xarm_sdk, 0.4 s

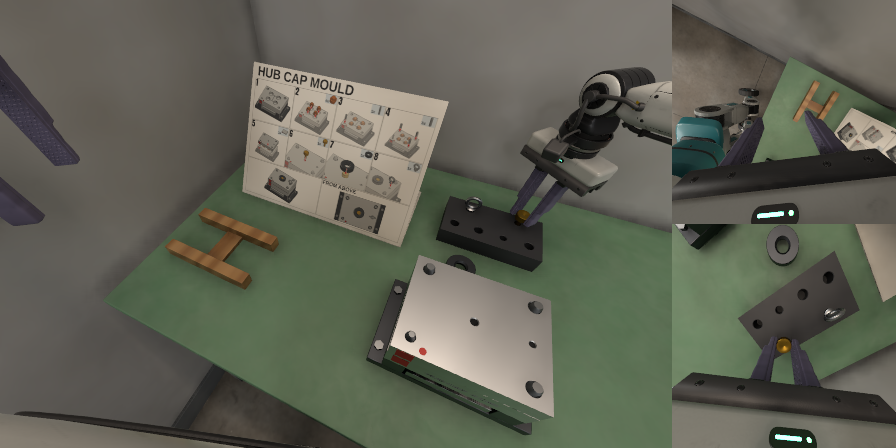R 593 -338 70, 0 -1 -100, 86 51 0, 26. L 331 329 330, 0 0 -100, 96 28 0, 77. Base. Head 7 50. Camera 146 9 527, 63 7 -77, 12 -99 0
right.set_servo_cartesian([592.9, -338.5, 70.5, -179.8, 0.3, 121.0])
right.set_gripper_position(175)
left.set_servo_cartesian([330.6, 329.4, 329.5, 179.8, 0.1, 106.2])
left.set_gripper_position(509)
base.move(0.0, 0.0, 0.0)
head.move(6.6, 50.5)

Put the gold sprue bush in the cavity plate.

right.set_servo_cartesian([562.5, -319.4, 127.6, -179.9, 0.4, 134.4])
right.set_gripper_position(3)
left.set_servo_cartesian([330.4, 329.5, 329.6, 179.8, 0.1, 106.2])
base.move(0.1, 0.1, 0.0)
head.move(6.5, 50.5)
